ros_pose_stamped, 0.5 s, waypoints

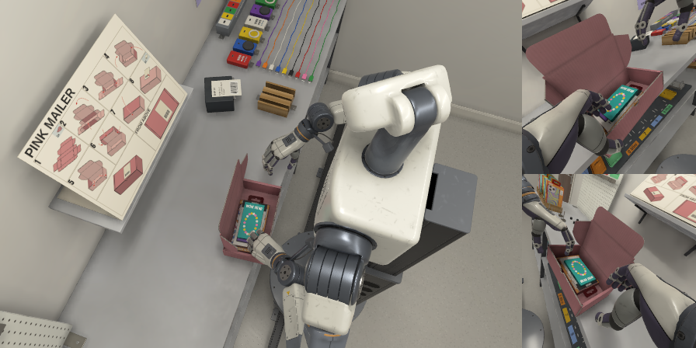R 279 -159 915, 5 29 -96, 75 62 22, 58, tips 15 10 124, 21 83 125, 4 84 125, -13 84 122, -27 87 109. L 241 75 846, 9 -30 -95, -92 34 -19, 62, tips 15 -9 125, 21 -86 126, 4 -86 125, -13 -87 122, -27 -88 109. Base. Camera 164 412 2122, 13 -40 -91, -94 -33 1
right_pose: {position: {x: 0.2792, y: -0.1585, z: 0.9147}, orientation: {x: -0.412, y: -0.899, z: -0.141, w: 0.039}}
right_gripper: {position: 0.0581}
right_thumb: {thumb_x: 0.0149, thumb_y: 0.0105, thumb_z: 0.1243}
right_index: {index_x: 0.0210, index_y: 0.0835, index_z: 0.1250}
right_middle: {middle_x: 0.0037, middle_y: 0.0836, middle_z: 0.1253}
right_ring: {ring_x: -0.0129, ring_y: 0.0839, ring_z: 0.1216}
right_little: {little_x: -0.0274, little_y: 0.0866, little_z: 0.1093}
left_pose: {position: {x: 0.2407, y: 0.0753, z: 0.8463}, orientation: {x: 0.557, y: -0.816, z: 0.149, w: 0.049}}
left_gripper: {position: 0.0619}
left_thumb: {thumb_x: 0.0151, thumb_y: -0.0089, thumb_z: 0.1247}
left_index: {index_x: 0.0209, index_y: -0.0856, index_z: 0.1256}
left_middle: {middle_x: 0.0043, middle_y: -0.0860, middle_z: 0.1255}
left_ring: {ring_x: -0.0127, ring_y: -0.0868, ring_z: 0.1216}
left_little: {little_x: -0.0275, little_y: -0.0881, little_z: 0.1091}
base: {forward: 0.0000, left: 0.0000, turn_left: 0.000}

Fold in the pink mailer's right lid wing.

right_pose: {position: {x: 0.2645, y: -0.0686, z: 0.8396}, orientation: {x: -0.390, y: -0.909, z: -0.146, w: 0.030}}
right_gripper: {position: 0.0602}
right_thumb: {thumb_x: 0.0149, thumb_y: 0.0089, thumb_z: 0.1243}
right_index: {index_x: 0.0210, index_y: 0.0839, index_z: 0.1250}
right_middle: {middle_x: 0.0038, middle_y: 0.0840, middle_z: 0.1254}
right_ring: {ring_x: -0.0129, ring_y: 0.0856, ring_z: 0.1216}
left_pose: {position: {x: 0.2556, y: 0.0658, z: 0.8191}, orientation: {x: 0.505, y: -0.850, z: 0.148, w: 0.012}}
left_gripper: {position: 0.0615}
left_thumb: {thumb_x: 0.0153, thumb_y: -0.0087, thumb_z: 0.1243}
left_index: {index_x: 0.0209, index_y: -0.0844, index_z: 0.1256}
left_middle: {middle_x: 0.0043, middle_y: -0.0856, middle_z: 0.1256}
left_ring: {ring_x: -0.0127, ring_y: -0.0853, ring_z: 0.1216}
left_little: {little_x: -0.0275, little_y: -0.0873, little_z: 0.1090}
